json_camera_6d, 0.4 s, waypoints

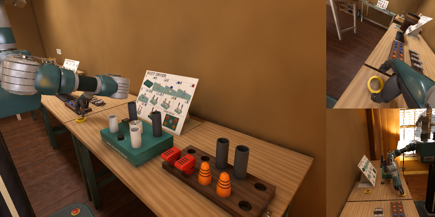R -510 30 1186, -17 97 18, -67 -25 70, 70, tips 15 4 125, 24 89 126, 6 89 125, -10 40 66, -22 39 60. Base. Camera 498, -5 -93 -37
{"arm": {"position": [-0.510, 0.030, 1.186], "rotation": [-0.727, -0.002, -0.687, -0.666, -0.246, 0.705], "gripper": 0.070, "thumb": [0.015, 0.004, 0.125], "index": [0.024, 0.089, 0.126], "middle": [0.006, 0.089, 0.125], "ring": [-0.010, 0.040, 0.066], "little": [-0.022, 0.039, 0.060]}, "base": [0.000, 0.000, 0.000]}

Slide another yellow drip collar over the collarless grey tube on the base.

{"arm": {"position": [-0.511, 0.063, 1.197], "rotation": [-0.729, 0.006, -0.685, -0.665, -0.244, 0.706], "gripper": 0.070, "thumb": [0.015, 0.005, 0.125], "index": [0.024, 0.090, 0.126], "middle": [0.006, 0.089, 0.125], "ring": [-0.010, 0.040, 0.066], "little": [-0.021, 0.039, 0.060]}, "base": [0.000, 0.000, 0.000]}
